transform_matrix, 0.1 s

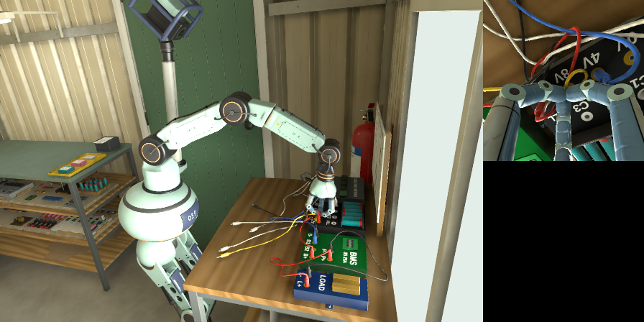R 602 15 46, -15 0 -99, 86 49 -13, 0, tips 0 -4 133, 7 7 134, -6 4 134. Base. Camera 714 -1019 711, -33 86 -39, 94 32 -9
matrix: -0.484 0.863 -0.147 0.602 0.872 0.490 0.001 0.015 0.073 -0.128 -0.989 0.046; gripper: 0.000; thumb: 0.000 -0.004 0.133; index: 0.007 0.007 0.134; middle: -0.006 0.004 0.134
base: 0.000 0.000 0.000

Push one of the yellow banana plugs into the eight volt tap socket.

matrix: -0.483 0.863 -0.148 0.600 0.873 0.488 -0.004 0.018 0.069 -0.131 -0.989 0.044; gripper: 0.001; thumb: 0.000 0.008 0.124; index: -0.006 -0.003 0.121; middle: 0.010 -0.005 0.121
